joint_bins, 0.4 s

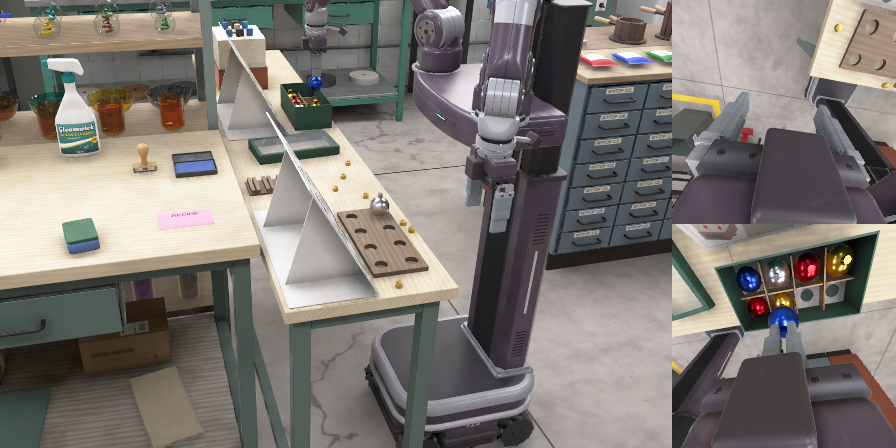R joints 62 41 28 64 0 48 -62, 290 -618 161, 0 0 -100, 1 -100 0, 11. L joints 60 15 24 104 0 36 -60, 239 498 226, 0 0 -100, 0 -100 0, 94. Torso joints 792. Base. Camera 827 1525 841, -24 -84 -49, -96 26 2

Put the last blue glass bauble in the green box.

136 164 104 89 128 155 119 26 128 128 128 128 128 128 128 255 128 128 128 128
